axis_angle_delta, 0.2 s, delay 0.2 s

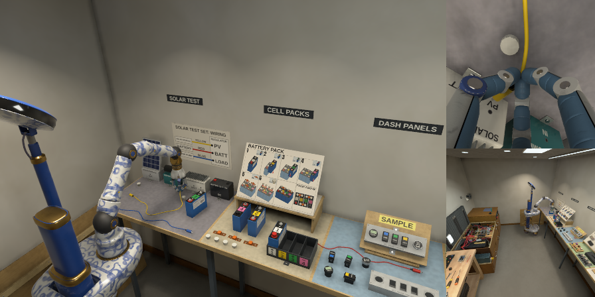R 581 -41 60, 1 0 -100, -19 98 0, 1, tips 0 -9 147, 7 6 147, -5 5 147. Base. Camera -690 -1102 1114, 78 45 -44, 48 -88 -6

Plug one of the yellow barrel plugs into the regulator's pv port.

position: 0.1 -0.1 -0.2; rotation: 0.09 -0.84 -0.54 0.4; gripper: 0.0; thumb: 0.0 1.2 -0.6; index: -1.3 -0.9 -0.8; middle: 1.1 -0.8 -0.8
base: 0.0 0.0 0.0
